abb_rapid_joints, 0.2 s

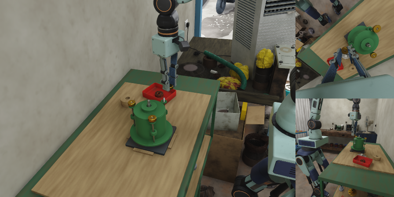R joints 0 10 2 108 -1 63 -157, 451 7 210, 0 -1 -100, 36 93 -1, 24. Torso joints 375. Base. Camera 203 735 683, 35 -75 -57, -92 -37 -7
MoveAbsJ [0.2,9.5,1.7,107.5,-1.0,62.9,-156.7], vmax, fine, tool0;
g_MoveTo 23.9;
Set_torso [374.9];
Set_base [0.0,0.0,0.0];

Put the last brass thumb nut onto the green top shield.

MoveAbsJ [-0.5,11.2,3.8,105.6,-1.2,63.2,-164.7], vmax, fine, tool0;
g_MoveTo 12.7;
Set_base [0.0,-0.1,0.0];
